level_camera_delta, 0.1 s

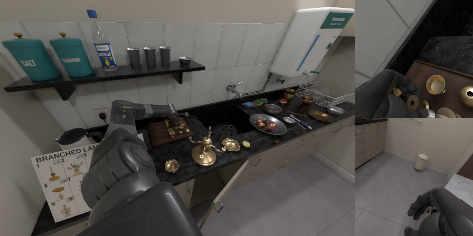R 487 444 -643, -9 94 32, 96 0 29, 19, tips 15 30 124, 23 64 125, 7 64 125, -10 40 66, -22 39 59. L -12 618 712, 0 100 0, -18 0 -98, 18, tips 15 -30 124, 24 -62 125, 6 -64 125, -10 -42 56, -22 -41 51. Base. Head 57 38. Camera 666, 0 62 79, 100 0 0

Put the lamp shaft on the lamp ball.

R500500500t500500500i500499500m500500499r500500500l500499499 L500459490499503500485t500487496i499506498m500507497r500500500l501501501 B500500500
